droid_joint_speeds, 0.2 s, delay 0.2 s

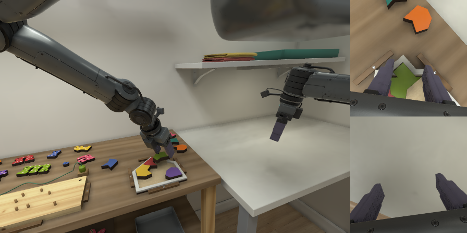R joints -39 2 -10 139 61 -91 93, 214 -246 99, 17 12 -98, 57 -82 0, 94. L joints 64 59 -118 120 -15 -31 -109, 340 174 50, 30 -36 -88, -78 -63 0, 52. Torso joints 500. Base. Camera -221 325 365, 90 -32 -29, -35 -94 -4

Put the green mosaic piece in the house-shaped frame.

[0.00, 0.00, 0.00, 0.00, 0.00, 0.00, 0.00, 0.00, -0.06, -0.05, -0.01, -0.09, 0.08, 0.02, -0.05, 0.55, 0.000, 0.000, 0.000, 0.00]
